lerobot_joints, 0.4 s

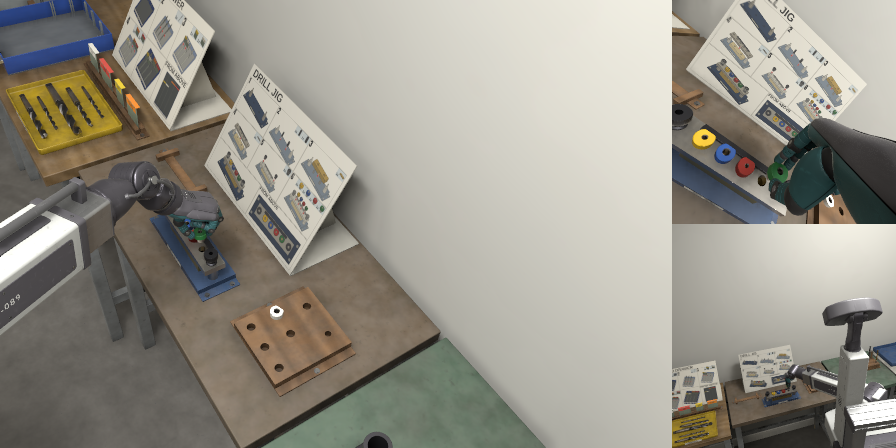R joints -39 81 47 -25 -51 44, 567 354 124, 1 0 -100, 99 10 1, 19, tips 15 29 122, 23 62 123, 6 64 123, -8 29 64, -17 31 57. Torso joints 704. Base. Camera 361 -523 1093, 36 59 -72, 89 -44 9
{"j1.pos": -38.7, "j2.pos": 81.2, "j3.pos": 47.2, "j4.pos": -25.1, "j5.pos": -51.2, "j6.pos": 43.6, "grip.pos": 20, "thumb_x.pos": 14.8, "thumb_y.pos": 29.1, "thumb_z.pos": 121.7, "index_x.pos": 23.2, "index_y.pos": 62.2, "index_z.pos": 122.8, "middle_x.pos": 5.5, "middle_y.pos": 63.8, "middle_z.pos": 122.8, "ring_x.pos": -7.6, "ring_y.pos": 29.0, "ring_z.pos": 64.5, "little_x.pos": -16.8, "little_y.pos": 31.4, "little_z.pos": 56.6, "t1.pos": 703.9, "forward.pos": 0.0, "left.pos": 0.0, "turn_left.pos": 0.0}

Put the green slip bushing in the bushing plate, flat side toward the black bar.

{"j1.pos": -38.6, "j2.pos": 79.0, "j3.pos": 50.2, "j4.pos": -25.7, "j5.pos": -49.1, "j6.pos": 44.6, "grip.pos": 5, "thumb_x.pos": 18.0, "thumb_y.pos": 51.4, "thumb_z.pos": 113.0, "index_x.pos": 21.8, "index_y.pos": 50.3, "index_z.pos": 120.0, "middle_x.pos": 5.3, "middle_y.pos": 52.9, "middle_z.pos": 118.6, "ring_x.pos": -7.8, "ring_y.pos": 28.8, "ring_z.pos": 63.9, "little_x.pos": -16.4, "little_y.pos": 31.5, "little_z.pos": 57.2, "t1.pos": 704.0, "forward.pos": 0.0, "left.pos": 0.0, "turn_left.pos": 0.0}
